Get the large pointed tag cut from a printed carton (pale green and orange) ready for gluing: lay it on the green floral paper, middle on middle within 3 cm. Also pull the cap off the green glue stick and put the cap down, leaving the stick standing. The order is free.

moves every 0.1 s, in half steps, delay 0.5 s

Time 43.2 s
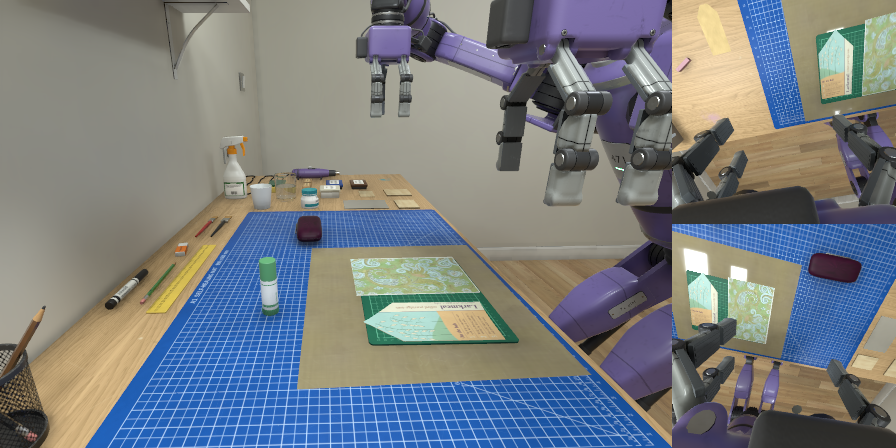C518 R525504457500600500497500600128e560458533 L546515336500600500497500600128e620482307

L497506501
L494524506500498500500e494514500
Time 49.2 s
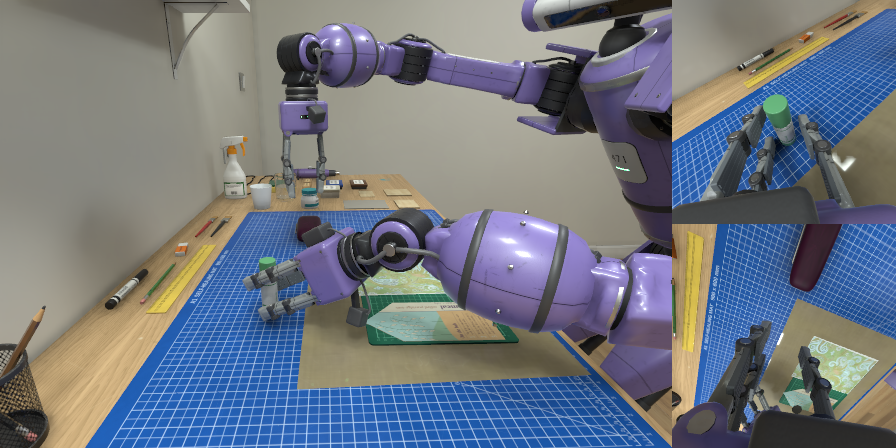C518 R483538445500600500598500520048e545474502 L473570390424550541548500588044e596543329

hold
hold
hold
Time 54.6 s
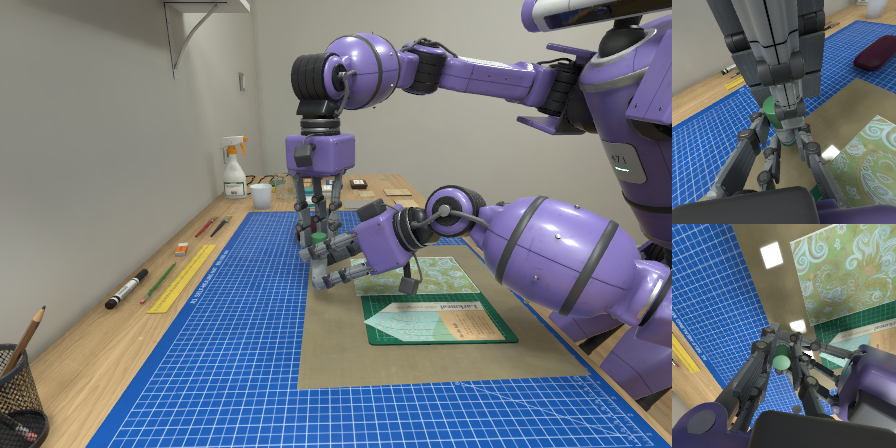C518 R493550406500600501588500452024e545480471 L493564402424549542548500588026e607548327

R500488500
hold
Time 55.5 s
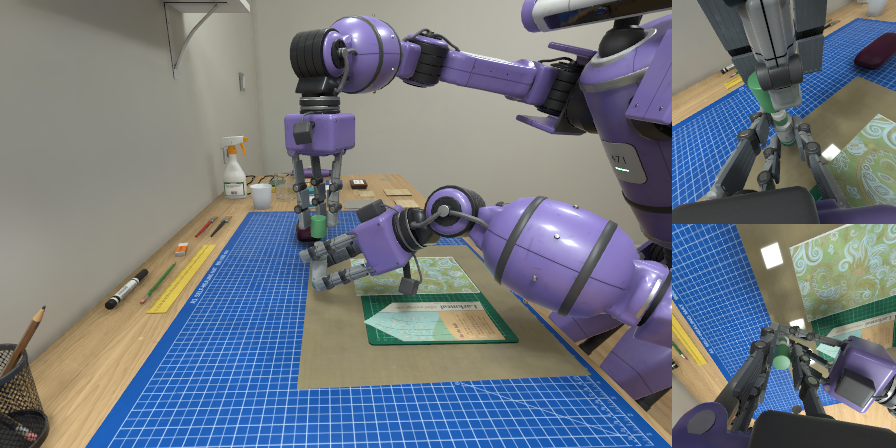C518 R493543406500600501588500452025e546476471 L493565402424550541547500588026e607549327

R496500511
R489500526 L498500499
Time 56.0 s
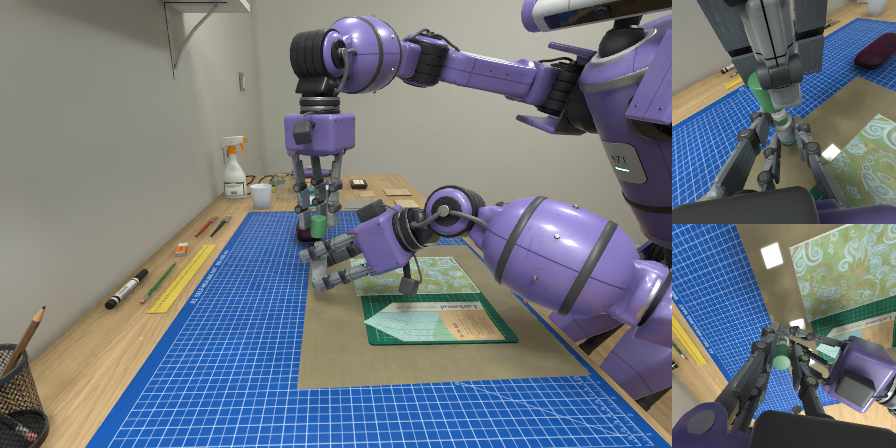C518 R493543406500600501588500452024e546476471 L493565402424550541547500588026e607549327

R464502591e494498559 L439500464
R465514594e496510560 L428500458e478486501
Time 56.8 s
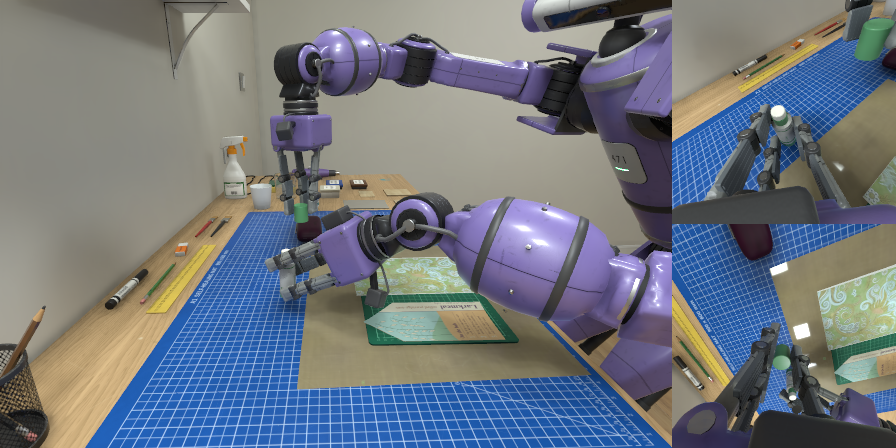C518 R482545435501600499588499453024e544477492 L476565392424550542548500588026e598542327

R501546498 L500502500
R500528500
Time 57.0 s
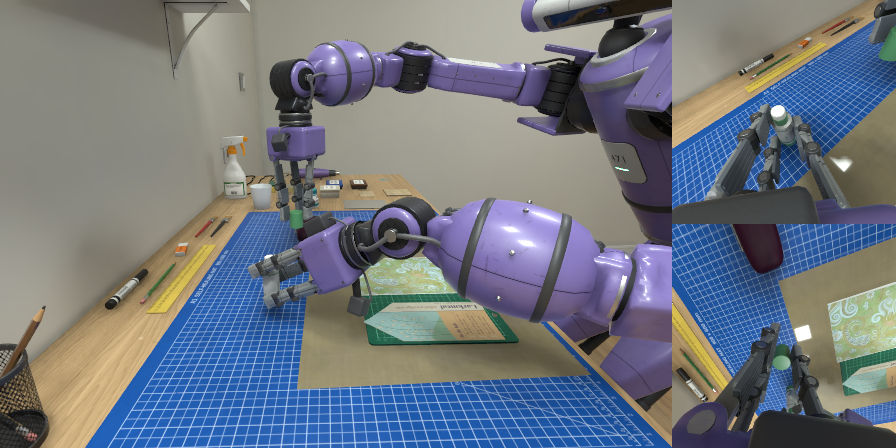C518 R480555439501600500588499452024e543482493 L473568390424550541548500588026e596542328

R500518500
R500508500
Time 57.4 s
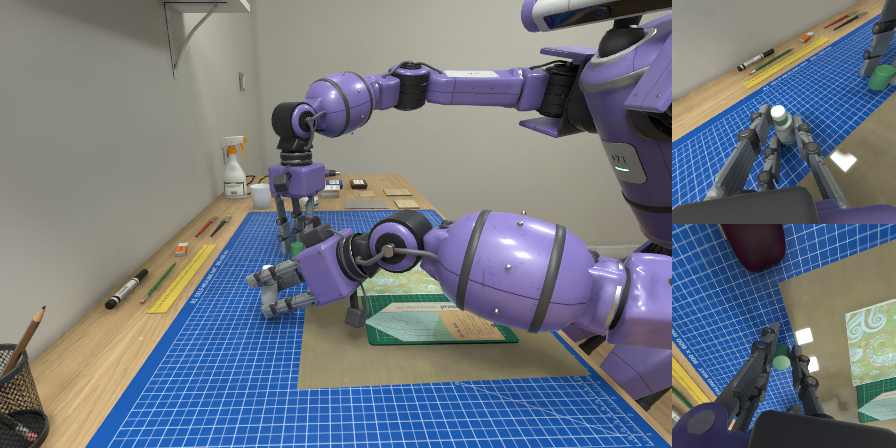C518 R480570439501600500588499453024e543490492 L473570390424550541547500588026e596543329

hold
R500500500500500500526 L500500500500500500532
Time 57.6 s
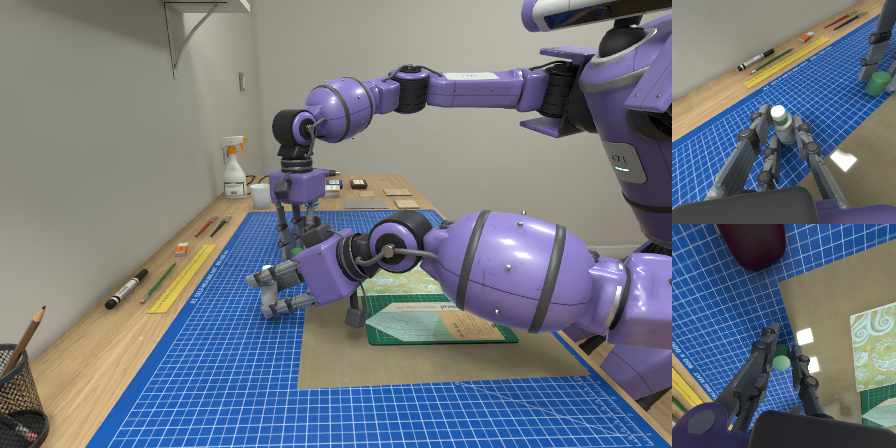C518 R480572439501600500588499453024e543491492 L473570390424550541547500588026e596543329

hold
hold
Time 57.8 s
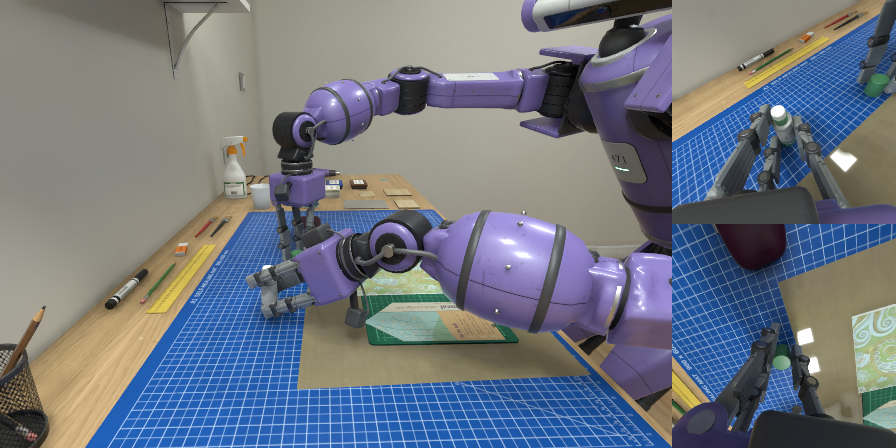C518 R480572439500600500588500453024e543491492 L473570390424550541547500588026e596543329

hold
hold
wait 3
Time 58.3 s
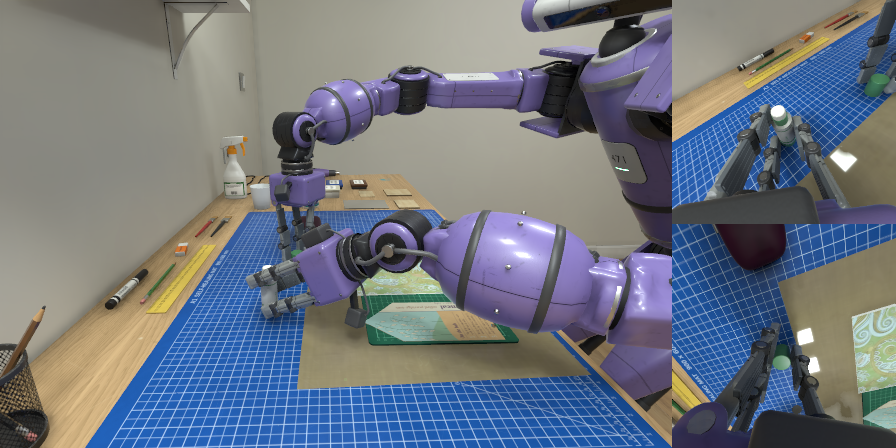C518 R480572439500600500588500453024e543491492 L473570390424550541547500588032e596543329

R500488500500498500500 L510492495
R500470500500494500500 L524484487
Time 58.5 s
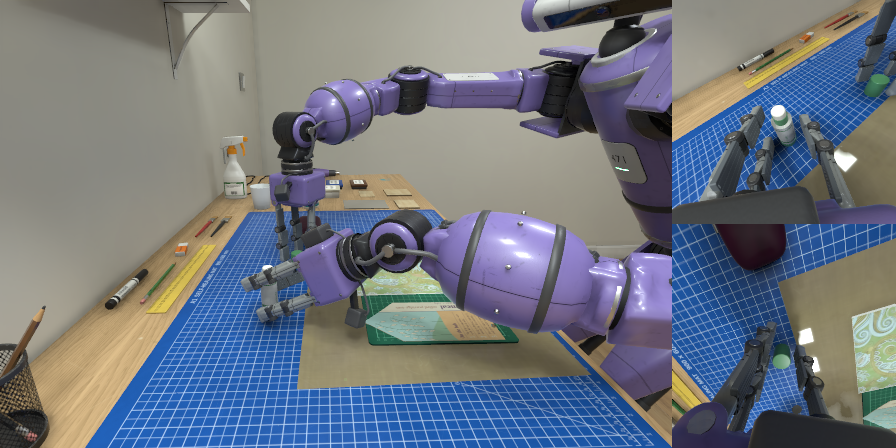C518 R480572439500600500588500453048e543491492 L473570390424550541547500588058e596543329

R501444498499490502500 L542472477
R504426495499484502503 L557462469
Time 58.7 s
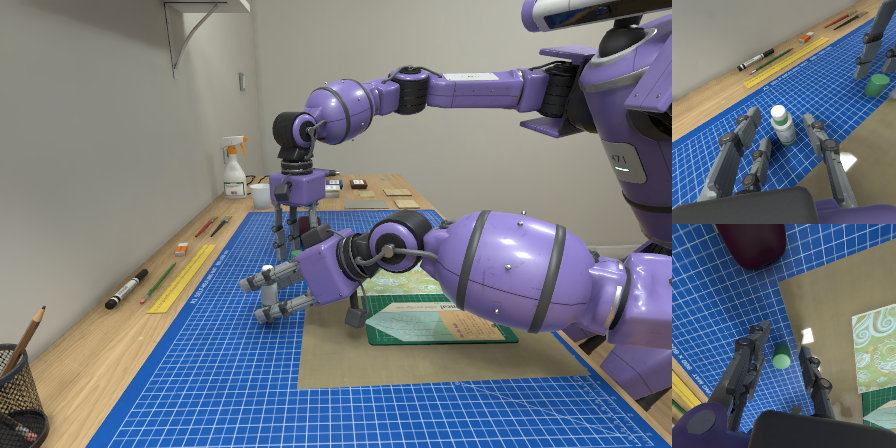C518 R480572439500600500588500453050e543491492 L473570390424550541547500588058e596543329

R515430488500476500500 L563442465
R525450477501470498508 L564432461
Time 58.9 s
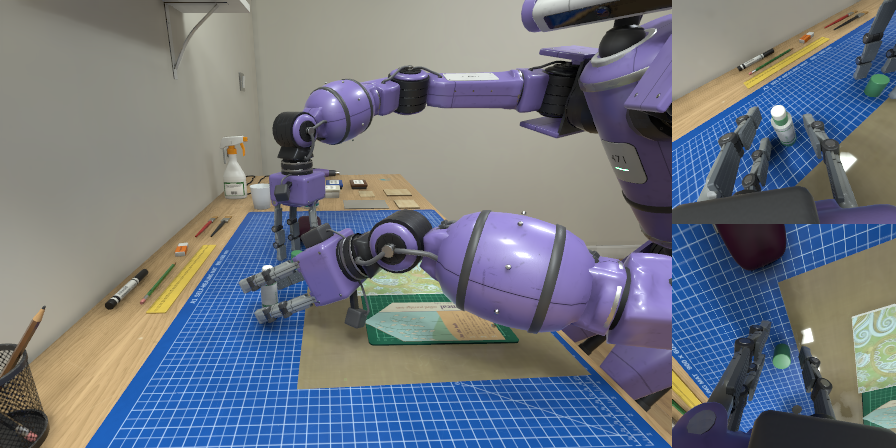C518 R480571439501600500588499453050e543491492 L474570389424550541547500588058e597542328

R529474472500466500500 L560434449
R530488468500462500506 L555444434
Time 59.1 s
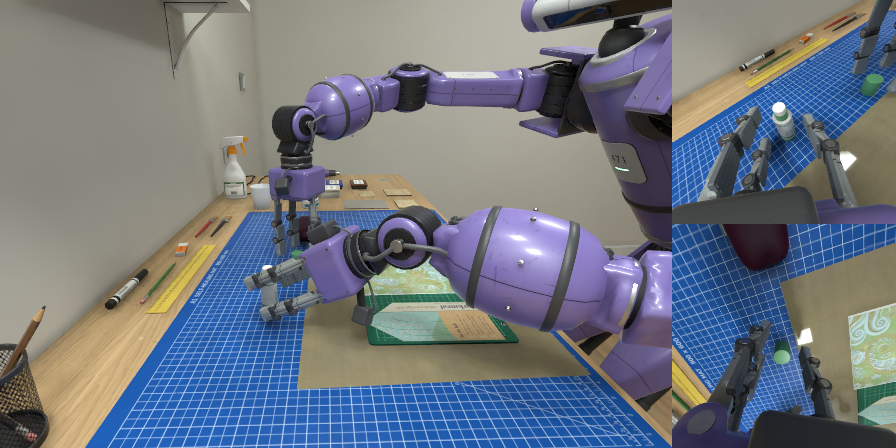C518 R480566439500600500590500456050e543488493 L478567387424550541547500588058e601540324

R535498466500462500500 L549460420
R539502463500464500505 L547474408e572420464
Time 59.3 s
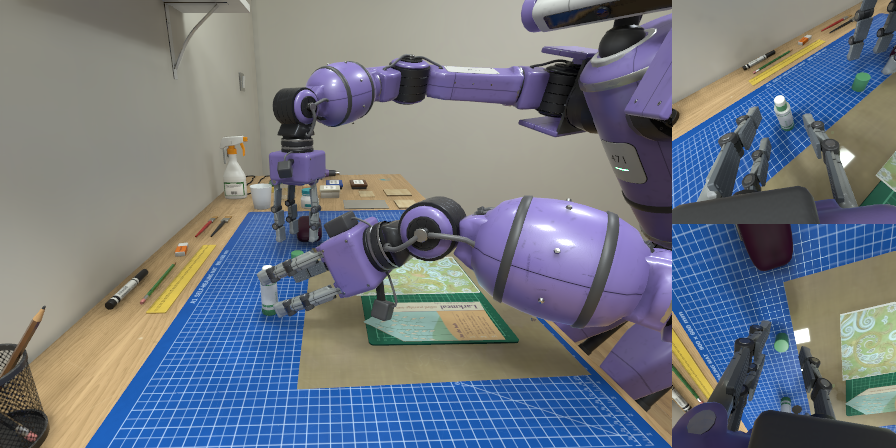C518 R481558438500600500593500464050e543483495 L485561383424550541547500588058e607536319

R539502463500464500500 L545478403e573440475
R539502463500464500505 L542478405e571472485
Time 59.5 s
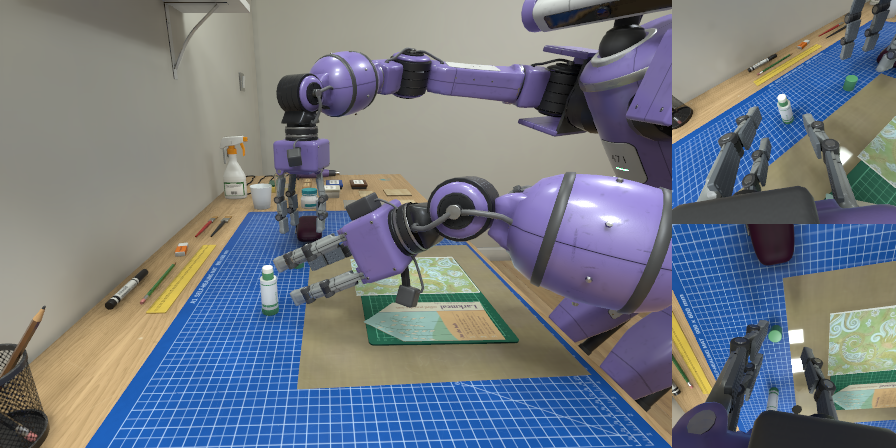C518 R484554435499600500597500477058e543481495 L492554378423550540547500588058e613528313

R539504463500464500500 L537482411e564502493
R537502462500462500504e501492485 L533484423
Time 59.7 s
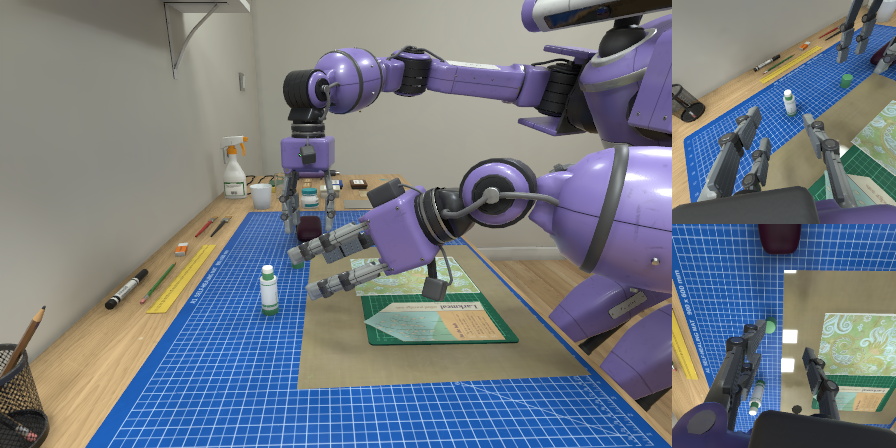C518 R488554431499600500600500491062e543481495 L498549369424550541547500588058e621519308

R537502462498462499500 L525488441
R539502463498464499505 L515492463
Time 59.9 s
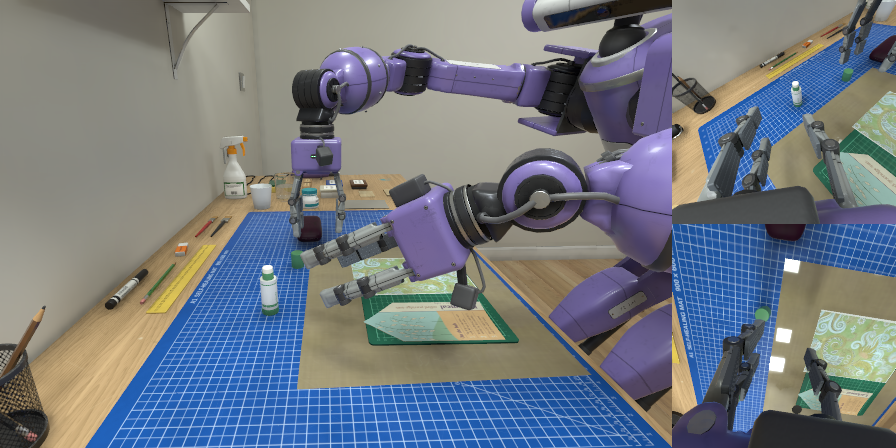C518 R492554427499600500600501505067e543480494 L503547359424550541547500588058e629512305

R540506465501464498500 L507498481
R537502462500464500505 L500500494
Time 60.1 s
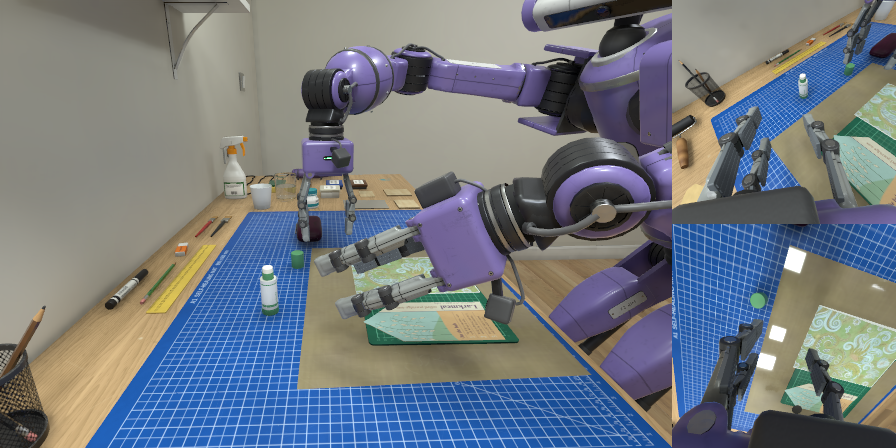C518 R497555423499600500598501519071e543480493 L507544350424550541548500588058e636512304

R539502463500464500500
R539502463500464500505
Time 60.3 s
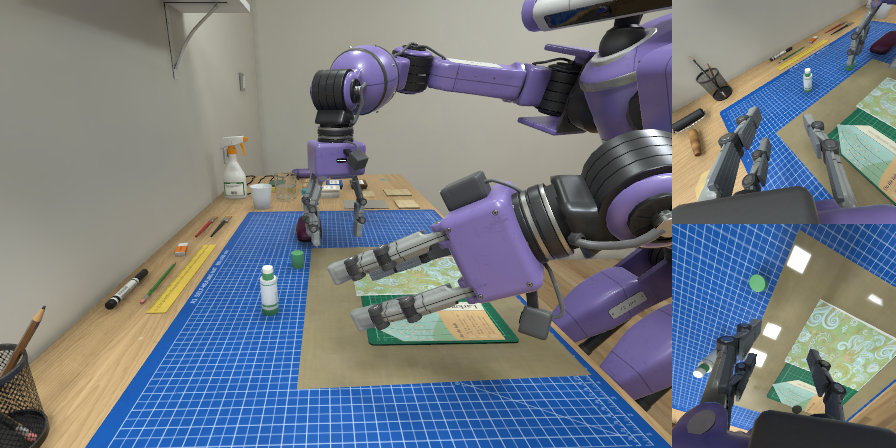C518 R501554419499600499594501533075e543479491 L511543343424550541548500588058e641514304

R539502463500464500500
R539502463500464500505
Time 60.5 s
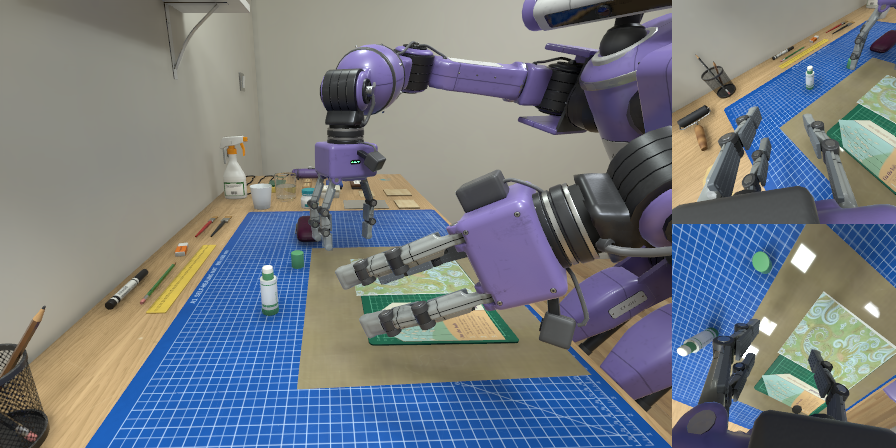C518 R505555415500600499589501546080e543479490 L512543341424550541548500588058e642515305

R539504463500462500500
R539502463498462499505
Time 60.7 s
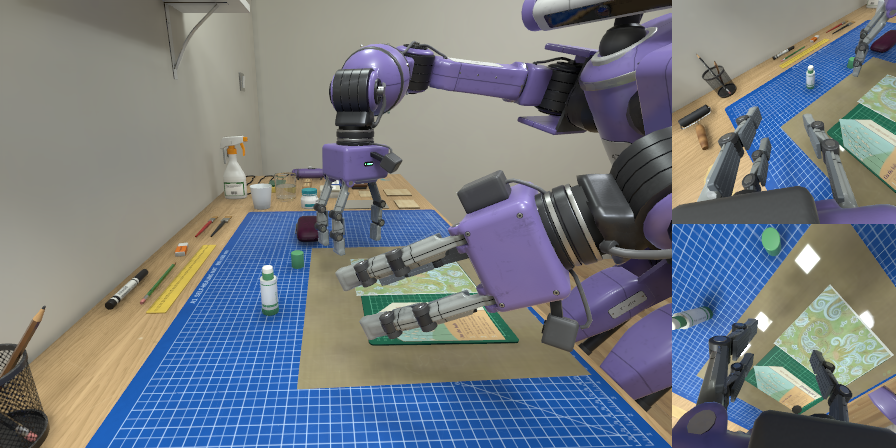C518 R509555411499600499582501558084e543480488 L511543341424550541548500588058e642515305

R539502463498464499500
R536504464500464500505
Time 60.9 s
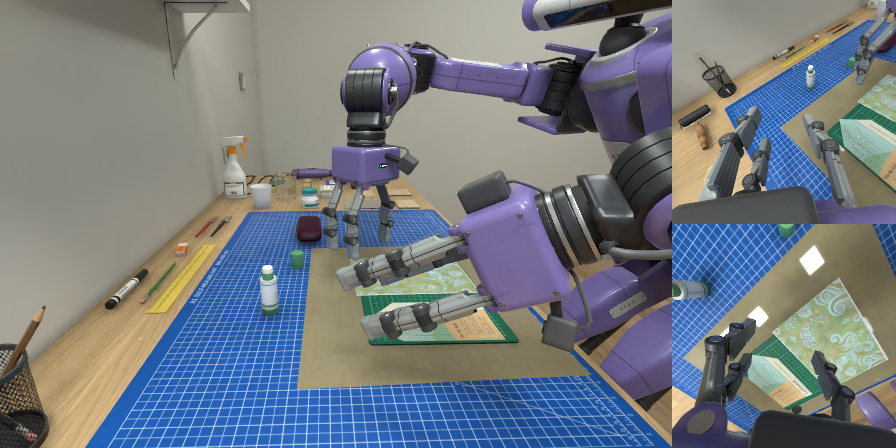C518 R514556407499600499573501568089e543480485 L511543341424550541547500588058e642515305

R536506464500464500500
R536508464500464500504
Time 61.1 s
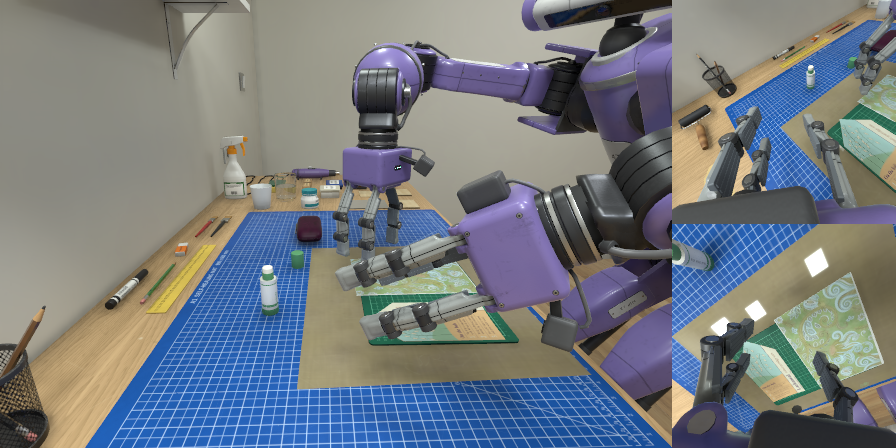C518 R518556403499600499562501578093e544480482 L511543341424550541547500588058e642515305

R539516463500464500500
R540528463500464500500
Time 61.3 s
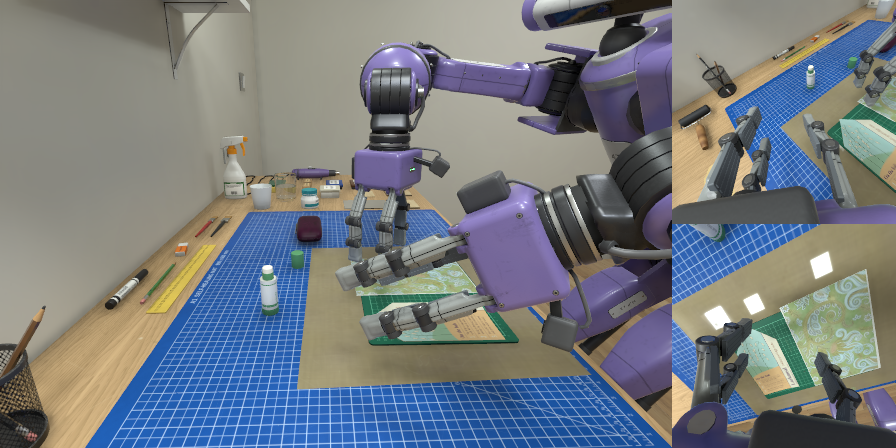C518 R522556399500600498551501586098e544481480 L511543341424550541547500588058e642515305

R539548463498466499500e505522468
R536562464497470501500
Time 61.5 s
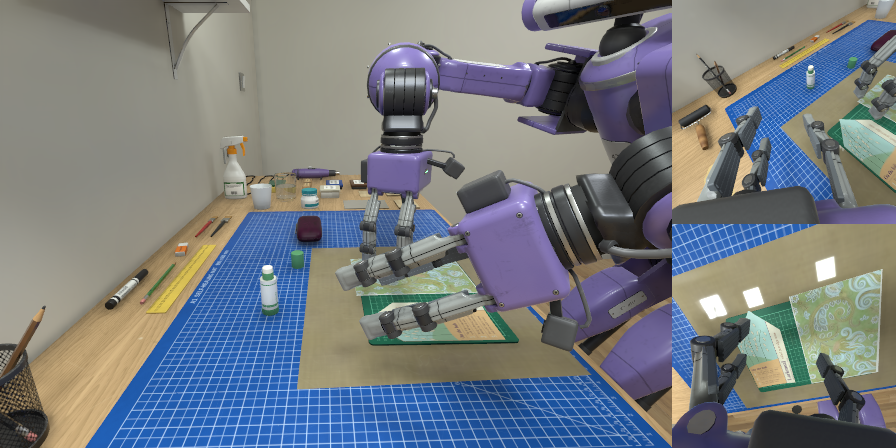C518 R526557395500600499538501593103e544481477 L511543341424550541547500588058e642515305

R529554472499478502500
R519536481500486500500
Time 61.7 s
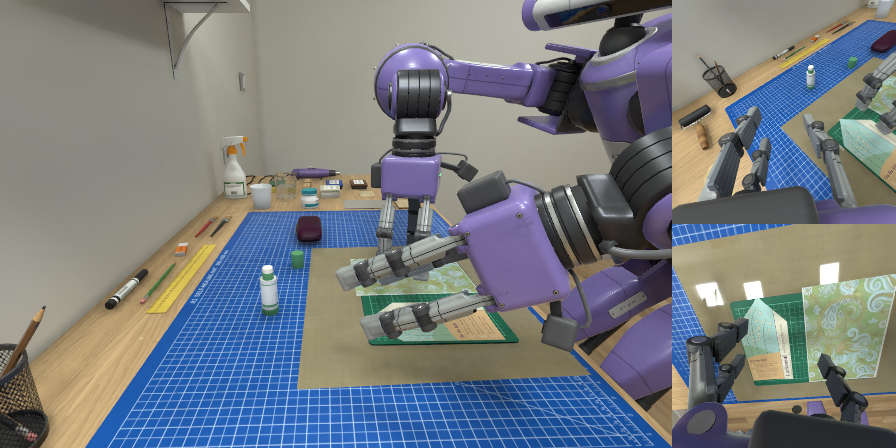C518 R530558391500600499525501597106e545482473 L511543341424550541547500588058e642515305

R509522493500492500500
R503512497
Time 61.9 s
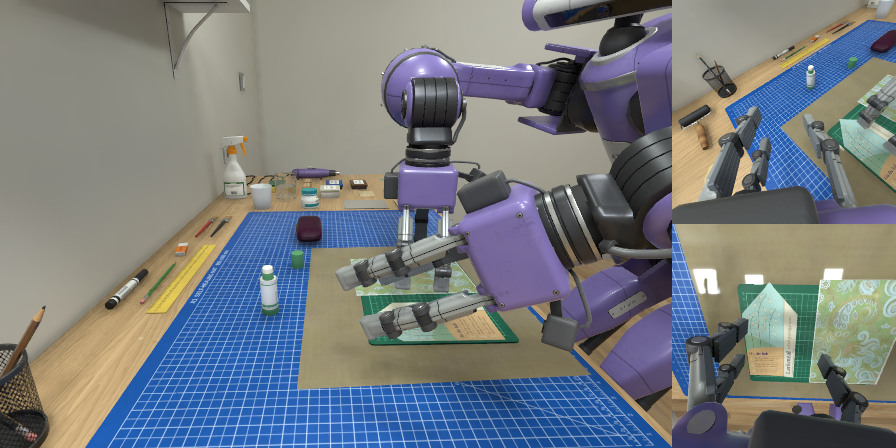C518 R535563386500600499511501599106e545485470 L511543341424550541547500588058e642515305

R500506500
hold
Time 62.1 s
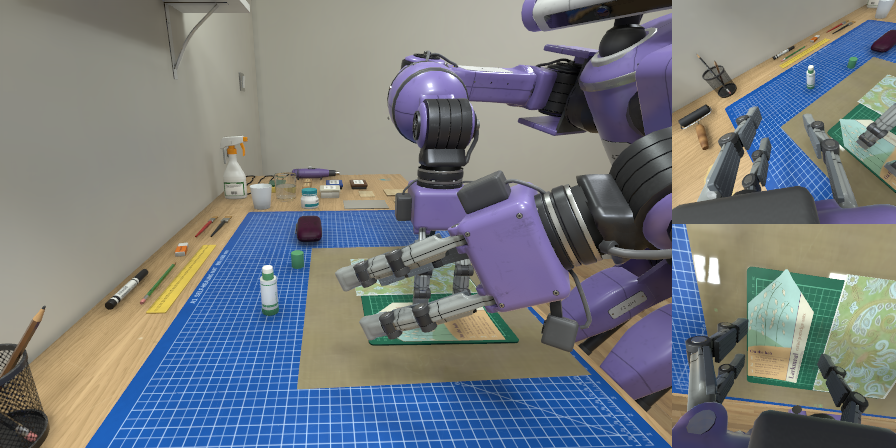C518 R538570383500600499502501600106e546488466 L511543341424550541547500588058e642515305

hold
R500500500
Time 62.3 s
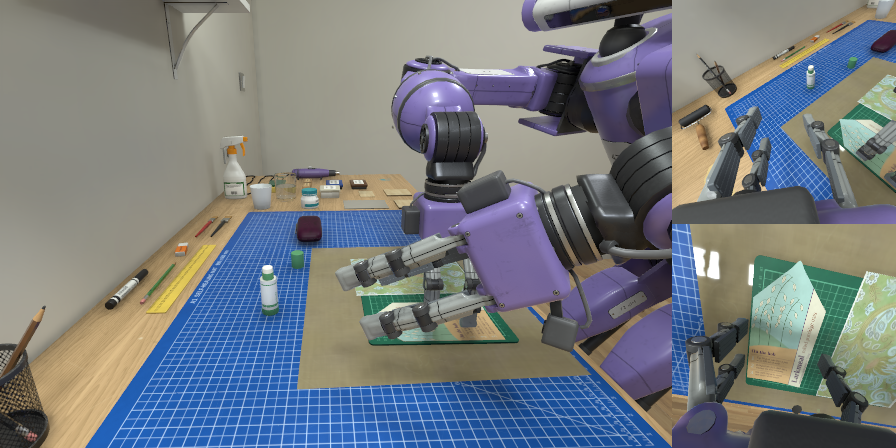C518 R539572382500600499499501600106e546490465 L511543341424550541547500588058e642515305

hold
hold
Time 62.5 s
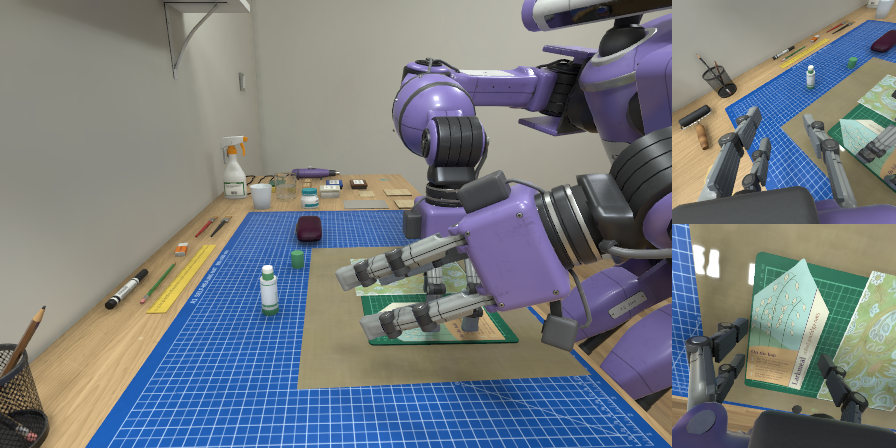C518 R539573382500600499498501600106e546490464 L511543341424550541547500588058e642515305

hold
hold
hold
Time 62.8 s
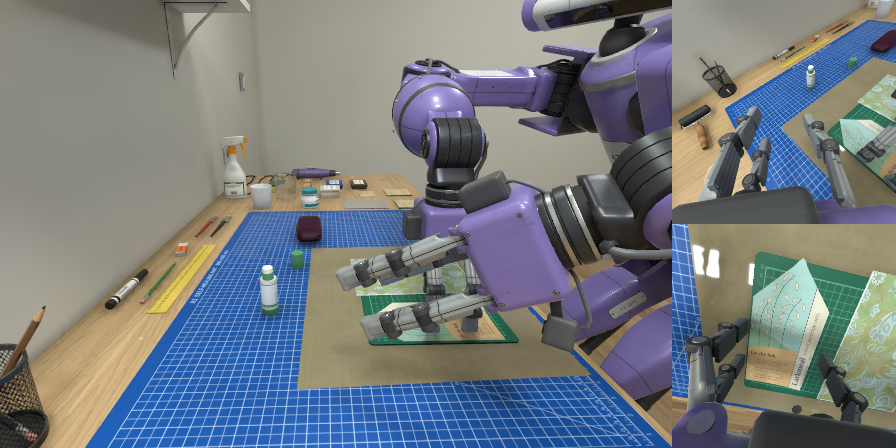C518 R539573382500600499499501600106e546490465 L511543341424550541547500588058e642515305

R498506499
R498512499
R498516499500498500500
R498516499
R498512499
R498508499
R501504498
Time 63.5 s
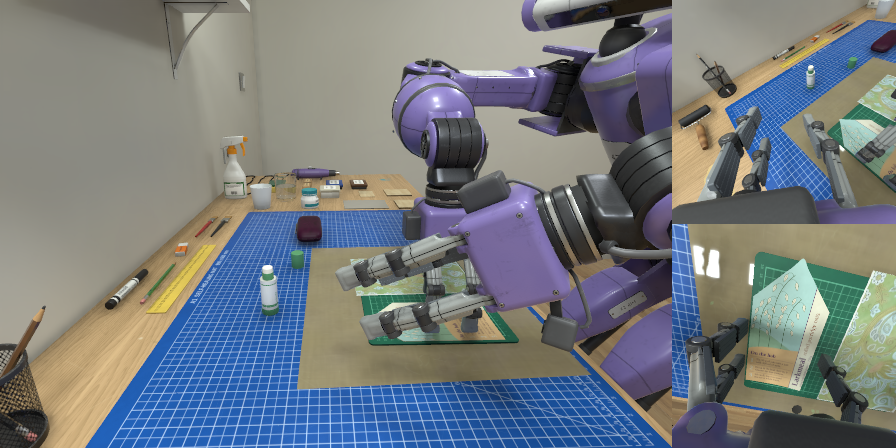C518 R539574382500600499499501600106e546491464 L511543341424550541547500588058e642515305

R501502496
R500500494
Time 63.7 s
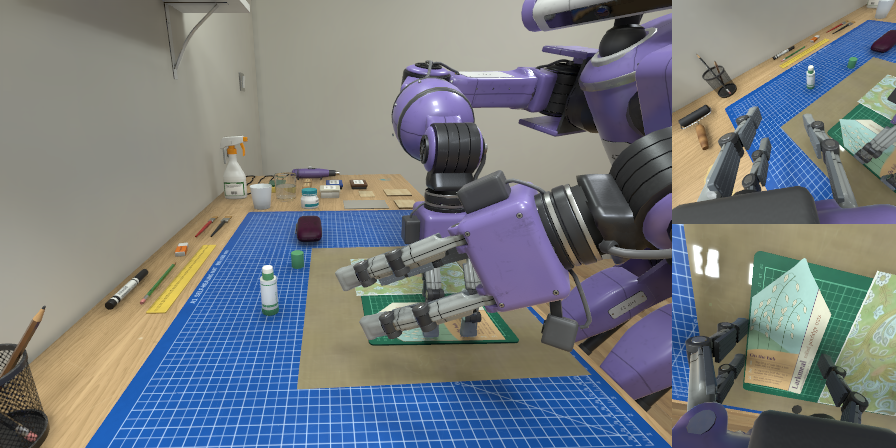C518 R539576382500600499498501600106e546492464 L511543341424550541547500588058e642515305

R501500492
R501500490504500499500
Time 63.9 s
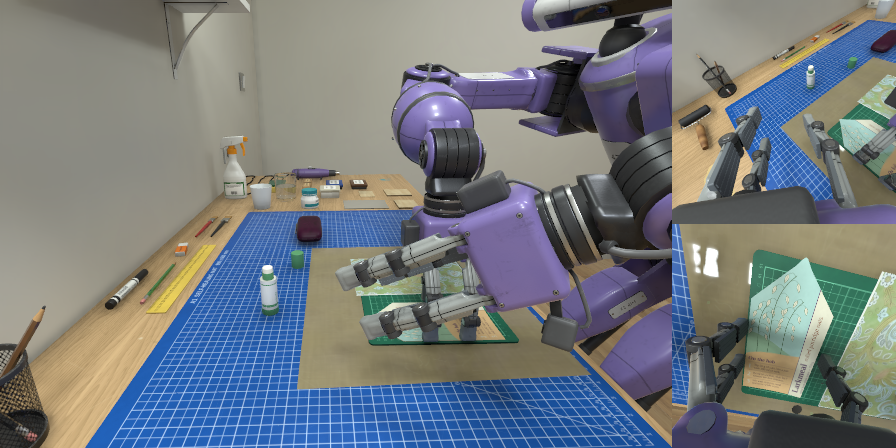C518 R539577382500600499498501600106e546493464 L511543341424550541547500588058e642515305

R501502492506500500500
R498502493
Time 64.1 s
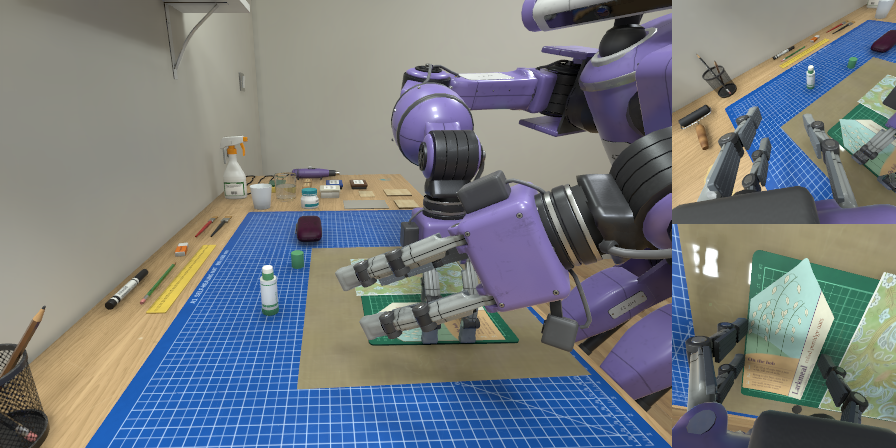C518 R539577382500600499498501600106e547493464 L511543341424550541547500588058e642515305

R499502496502500501500
hold
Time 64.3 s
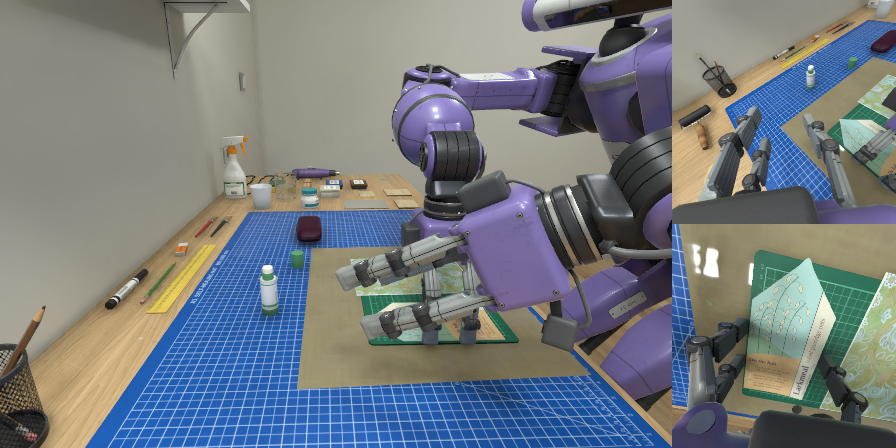C518 R539577381500600499498501600106e547493463 L511543341424550541547500588058e642515305

hold
R500500500500500500496
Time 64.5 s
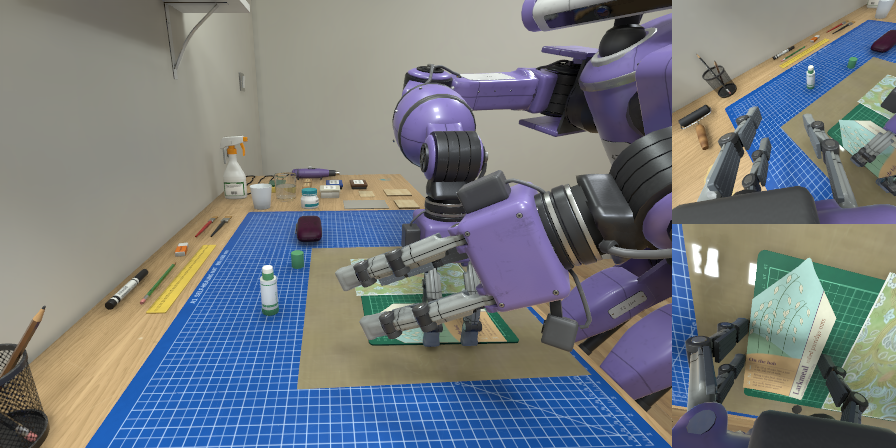C518 R539577380500600501498499600106e548494460 L511543341424550541547500588058e642515305

hold
hold
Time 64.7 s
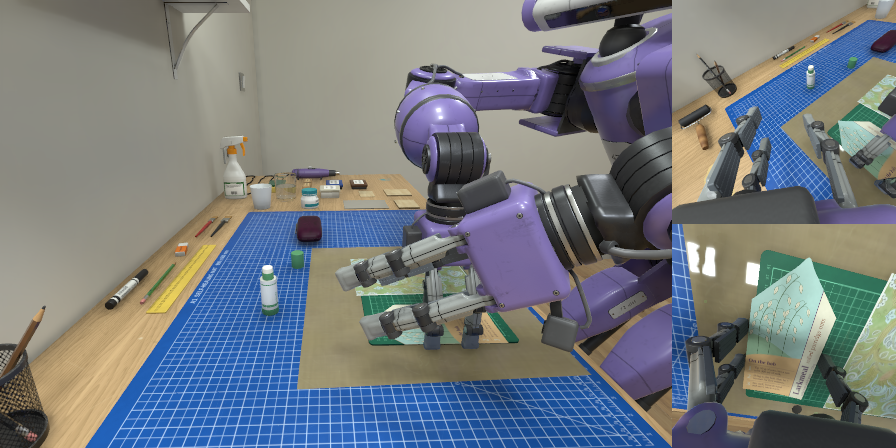C518 R539578379500600502498498600106e548494459 L511543341424550541547500588058e642515305

hold
hold
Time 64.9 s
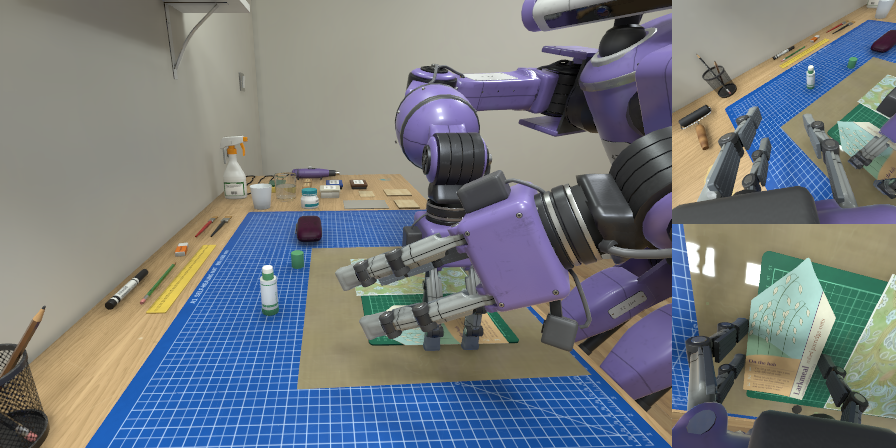C518 R539578379500600502498498600106e548494459 L511543341424550541547500588058e642515305

hold
hold
R499496502
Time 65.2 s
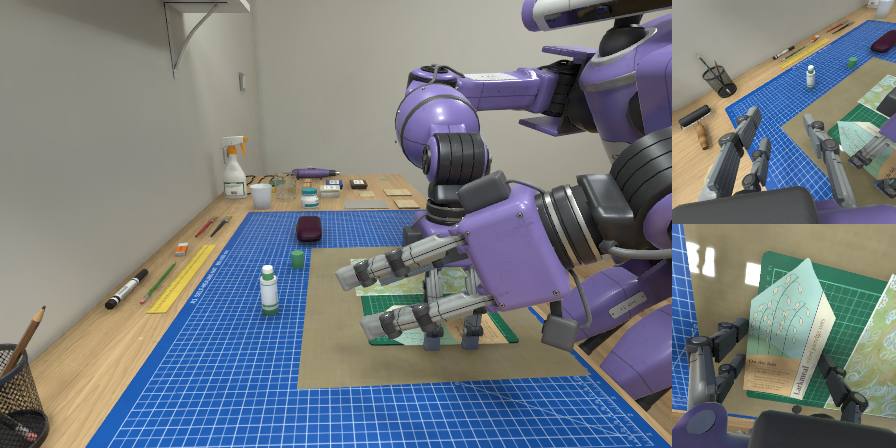C518 R539578379500600502498498600106e548494459 L511543341424550541547500588058e642515305

R499490502
R500484500
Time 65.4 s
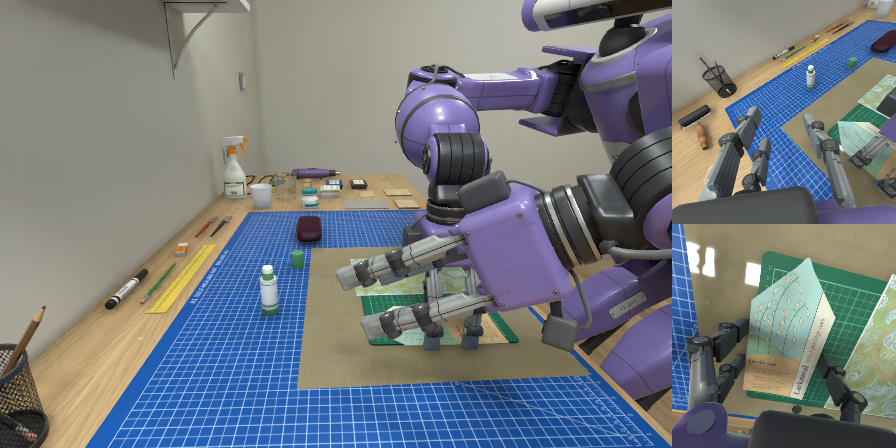C518 R539577379500600502498498600105e548494459 L511543341424550541547500588058e642515305

R500480500498500499493
R500476500
R500472500498500499500
R501474498
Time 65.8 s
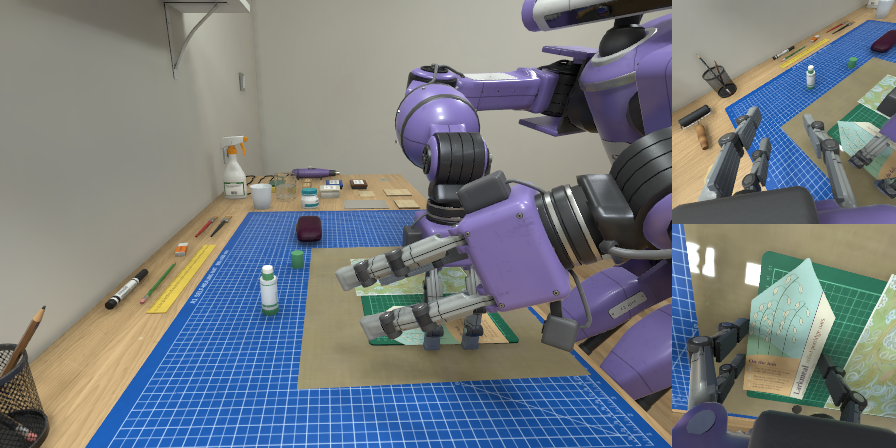C518 R539577379500600502498498600104e548493459 L511543341424550541547500588058e642515305

R501478498
R500488500
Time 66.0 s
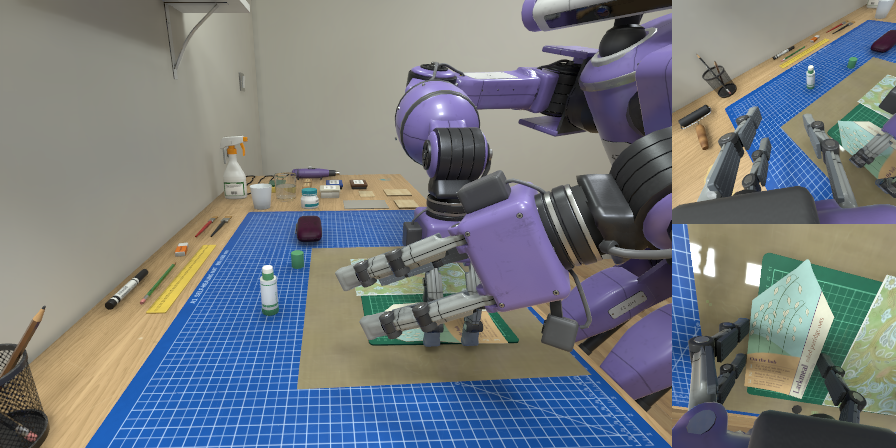C518 R539575379500600502498498600103e548492460 L511543341424550541547500588058e642515305

hold
hold
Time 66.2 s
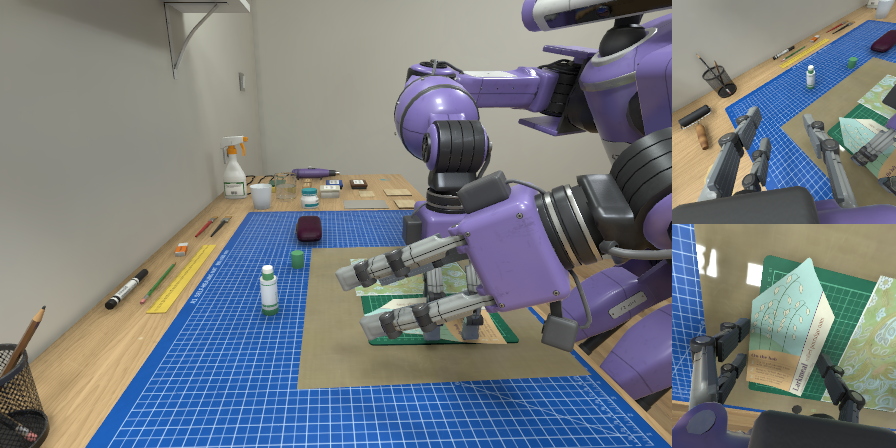C518 R539572379500600501498499600102e548490461 L511543341424550541547500588058e642515305

hold
hold
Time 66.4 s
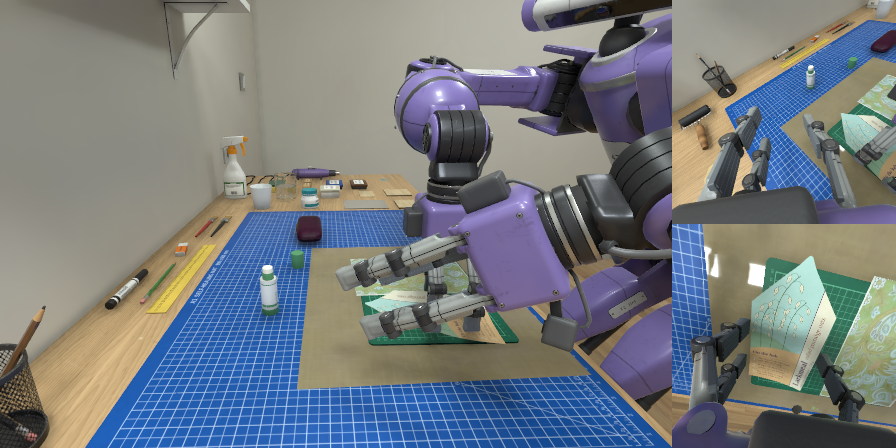C518 R539569379500600501498499600098e548489461 L511543341424550541547500588058e642515305

hold
R500508500
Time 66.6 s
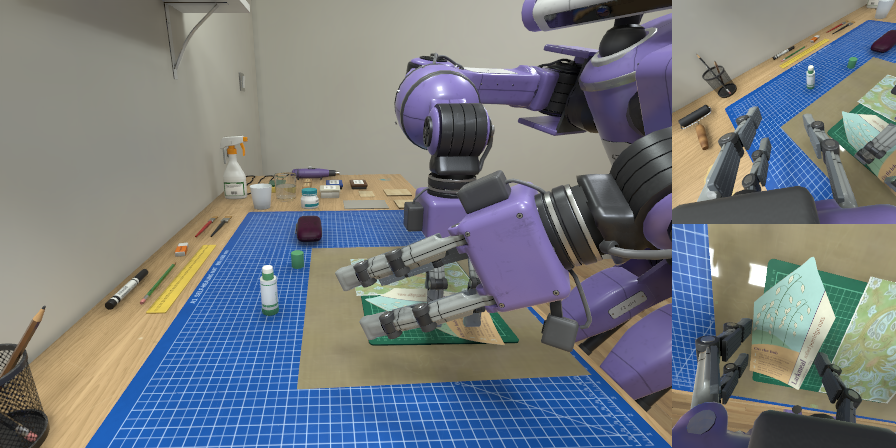C518 R539568379500600501498499600097e548489461 L511543341424550541547500588058e642515305

R500518500
R500520500
R500516500
R500512500497500501500
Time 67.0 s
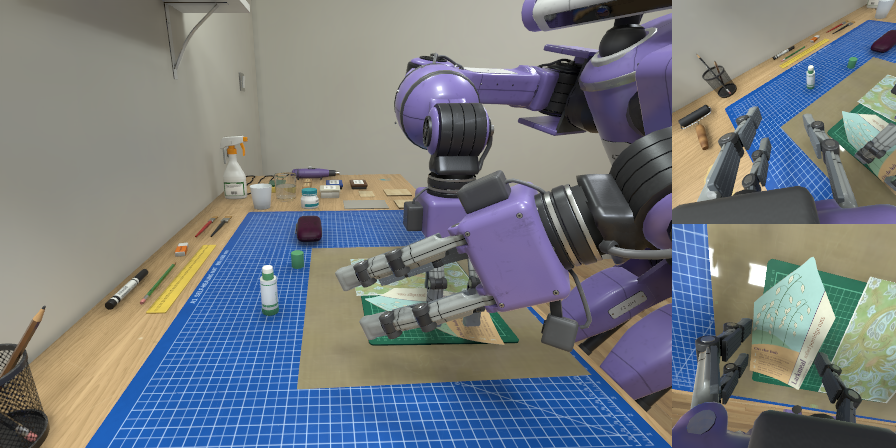C518 R539568379500600501498499600097e548489461 L511543341424550541547500588058e642515305

R500508500497500501508
R500504500500500500500
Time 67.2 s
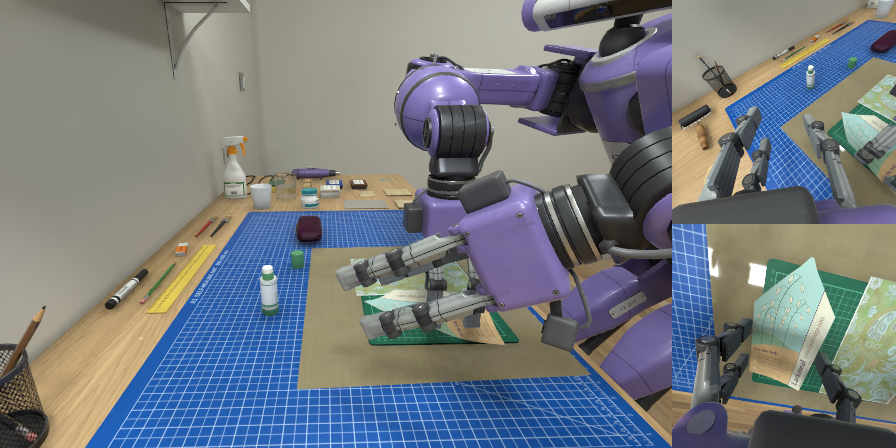C518 R539570379500600501498499600097e548490461 L511543341424550541547500588058e642515305

hold
hold
